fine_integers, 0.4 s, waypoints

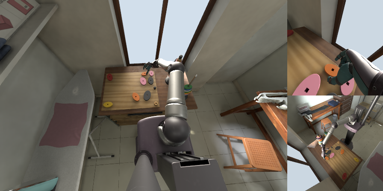R 758 77 873, -14 40 -91, 95 33 -1, 43, tips 15 7 124, 15 86 126, 6 44 74, -10 40 66, -22 40 59. Base. Camera 8 149 1713, 46 -3 -89, -7 -100 0
75840,7686,87313,-16054,-22465,-3465,4260,1505,735,12450,1486,8611,12551,639,4379,7386,-973,4046,6619,-2168,3952,5940,0,0,0

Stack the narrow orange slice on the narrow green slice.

76547,8110,84703,-16788,-22072,-3678,4285,1501,748,12451,1492,8677,12544,641,4380,7396,-978,4041,6545,-2122,3946,5873,-3,16,-1
